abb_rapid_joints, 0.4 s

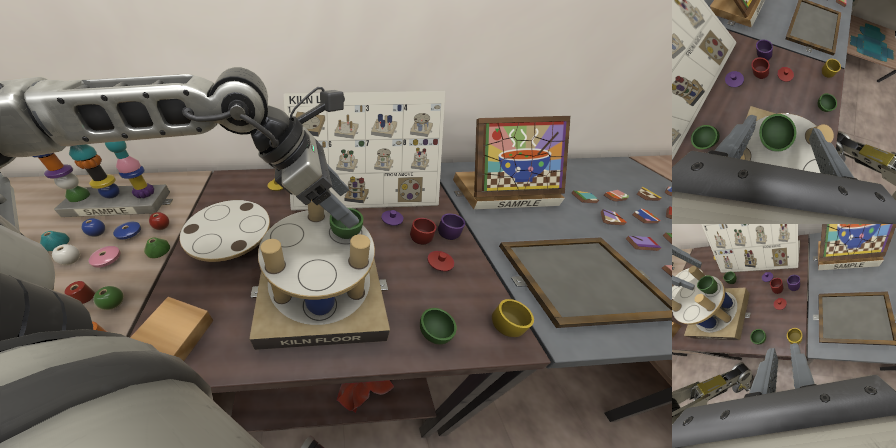R joints 112 73 -95 130 -80 59 9, 399 -166 275, 41 50 -77, 77 -64 -1, 19. L joints 106 79 -103 127 -84 53 -3, 413 215 204, 39 -47 -79, -77 -64 0, 75. Torso joints 375. Base. Head 32 43. Camera 111 44 474, 63 39 -68, 53 -85 0
T_ROB_R: MoveAbsJ [112.2,73.0,-94.6,130.3,-79.7,58.8,9.1], vmax, fine, tool0;
T_ROB_R: g_MoveTo 19.3;
T_ROB_L: MoveAbsJ [105.6,79.4,-102.6,127.1,-83.9,52.9,-3.1], vmax, fine, tool0;
T_ROB_L: g_MoveTo 74.6;
Set_torso [375.3];
Set_base [0.0,0.0,0.0];
Set_head [31.8,42.5];

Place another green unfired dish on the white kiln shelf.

T_ROB_R: MoveAbsJ [112.5,72.9,-94.3,130.1,-79.2,59.2,9.0], vmax, fine, tool0;
T_ROB_L: MoveAbsJ [111.6,67.9,-105.3,131.3,-90.2,55.3,17.9], vmax, fine, tool0;
Set_torso [372.3];
Set_head [31.9,42.4];
